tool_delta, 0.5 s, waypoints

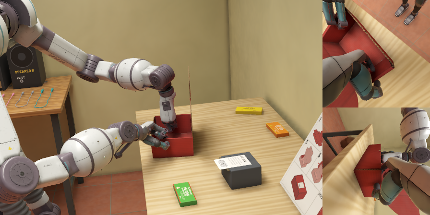R -29 757 1631, 82 56 11, 1 -20 98, 0, tips 26 46 133, 31 70 136, 9 56 79. L -13 765 1881, 23 66 72, 0 -74 68, 18, tips 25 -30 135, 26 -83 130, 9 -55 92. Base. Camera 823, -3 35 94, 100 8 0

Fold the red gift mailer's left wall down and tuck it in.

R499498500500500500500t501512494i500484490m500500500 L501506509481495506486t501490496i500503503m500500493 B500500500
